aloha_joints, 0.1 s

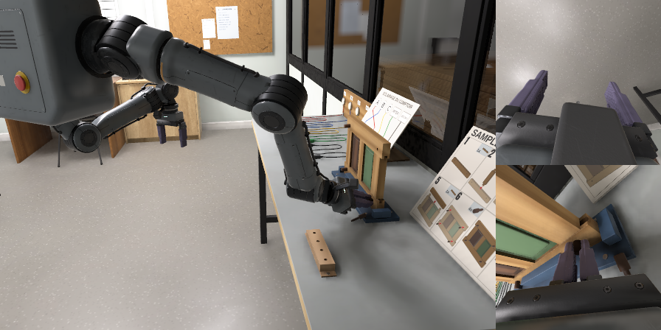R joints 39 70 -99 77 31 -43 -34, 491 -665 41, 71 -58 -39, -68 -45 -58, 11. L joints 23 -9 -9 87 -14 -111 25, 533 103 112, 0 0 -100, 0 -100 0, 94. Torso joints 495. Base. Camera -568 -884 578, 80 47 -37, 50 -87 -4
[0.393, -0.165, -0.162, 1.517, -0.243, -1.944, 0.440, 1.00, 0.684, 1.224, -1.721, 1.339, 0.541, -0.744, -0.600, 0.12, 0.495, 0.000, 0.000, 0.000]

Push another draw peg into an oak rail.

[0.394, -0.165, -0.162, 1.517, -0.243, -1.943, 0.441, 1.00, 0.684, 1.224, -1.720, 1.335, 0.539, -0.741, -0.598, 0.26, 0.495, 0.000, 0.000, 0.000]
